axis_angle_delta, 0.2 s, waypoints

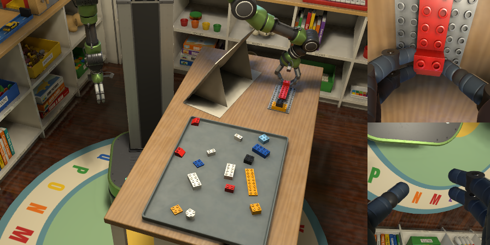R -78 -253 626, 38 8 -92, 90 19 39, 45, tips 0 -32 145, 12 30 147, -12 30 147. L 85 644 829, 2 4 -100, -38 -92 -4, 25, tips 0 21 144, 12 -21 146, -12 -21 146. Base. Camera 1704 70 1989, -76 5 -65, 5 100 1

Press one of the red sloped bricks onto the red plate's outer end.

right position: 0.0 0.1 0.1; rotation: 0.06 -0.91 -0.42 0.3; gripper: 4.5; thumb: 0.0 -0.1 0.0; index: 0.0 0.0 0.0; middle: 0.0 0.0 0.0
left position: 0.0 -0.1 0.0; rotation: -0.18 0.06 -0.98 0.9; gripper: 1.3; thumb: 0.0 0.1 0.0; index: 0.0 -0.1 0.0; middle: 0.0 -0.1 0.0
base: 0.0 0.0 0.0
